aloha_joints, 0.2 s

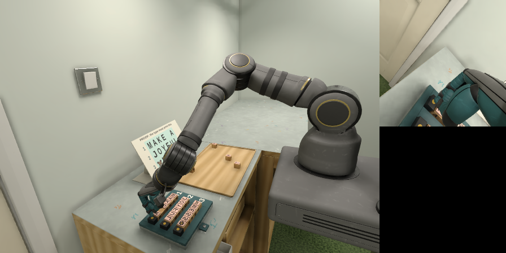R joints 7 64 57 105 67 -59 -71, 468 268 52, 0 0 -100, 100 0 0, 0, tips 18 37 68, 15 40 104, 5 37 63. Torso joints 573. Base. Camera 126 595 452, 49 -81 -31, -87 -49 -7
[0.115, 1.118, 0.997, 1.838, 1.170, -1.027, -1.231, 0.00, 0.018, 0.037, 0.068, 0.015, 0.040, 0.104, 0.005, 0.037, 0.063, 0.573, 0.000, 0.000, 0.000]

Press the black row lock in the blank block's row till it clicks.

[0.102, 1.142, 0.973, 1.820, 1.142, -1.017, -1.216, 0.00, 0.018, 0.037, 0.068, 0.015, 0.040, 0.105, 0.005, 0.037, 0.062, 0.573, 0.000, 0.000, 0.000]
